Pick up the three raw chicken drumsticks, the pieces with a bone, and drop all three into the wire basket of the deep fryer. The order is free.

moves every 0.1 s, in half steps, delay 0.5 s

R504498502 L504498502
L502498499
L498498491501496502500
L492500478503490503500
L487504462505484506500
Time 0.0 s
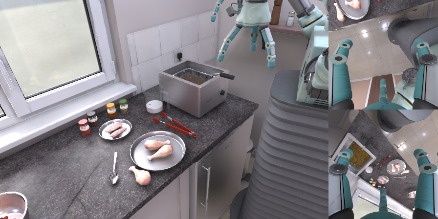C534 R568546476500600500450500413142t500418647i571541647m429541647e620510517 L562561412500600500550500587142t500582647i571459647m429459647e580513344

L480510444508478506500
L473518429509472508500
L469530417512468508500
L465542413513464507500
L463554414515462506500
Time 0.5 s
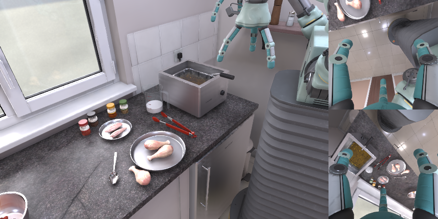C534 R568546476500600500450500413142t500418647i571541647m429541647e620510517 L561562411499600501548500588142t500582647i571459647m429459647e580514343

L464566424518462503500
R504498502 L464578437518464503500
L465588457518468500500
L465594479518474500500e457648473
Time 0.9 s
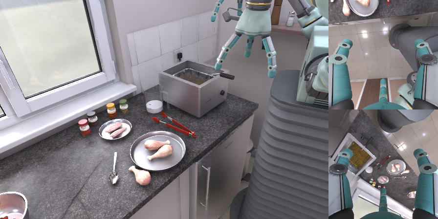C534 R568546476500600500450500413142t500418647i571541647m429541647e620510517 L557564400495600506535496593142t500582647i571459647m429459647e582522332

L465592505516480500500e446644490
L467586529515484503500e434634510
L471578550514490504500e426626529
Re496502498 L473566565512494506500e421612546
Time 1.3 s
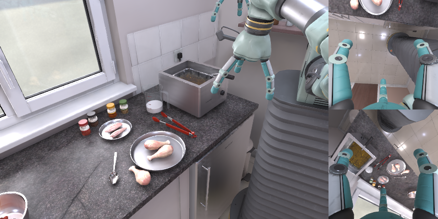C534 R568546476500600500450500413142t500418647i571541647m429541647e620510517 L550574387491599514515487598142t500582647i571459647m429459647e581543319

L478552575511498507500
L483538581509500508500
L488526580508502509500
L492516573505504509500
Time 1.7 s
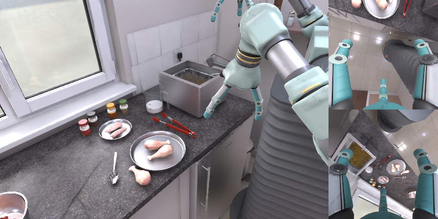C534 R568546476500600500450500413142t500418647i571541647m429541647e621510517 L544590386488597523502477597142t500582647i571459647m429459647e573567316

L495508561503504507500
L499504547503502507500
L501500530
L504498517
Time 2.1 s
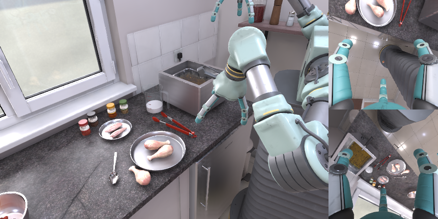C534 R568546476500600500450500413142t500418647i571541647m429541647e620510518 L539600397485595529500471596142t500582647i571459647m429459647e561583324

hold
L503498503500502500500
hold
hold
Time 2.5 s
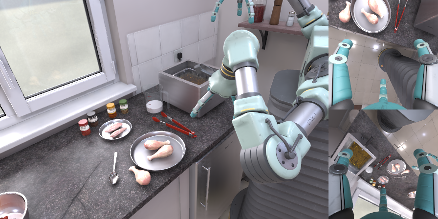C534 R568546476500600500450500413142t500418647i571541647m429541647e620510517 L537602407481593531503469595142t500582647i571459647m429459647e552588333

hold
L491502508497502500500t500492500i493504500m507504500
L477510516496504498500t500488500i489506500m511506500
L453520528492508496500t500489500i490506500m510506500
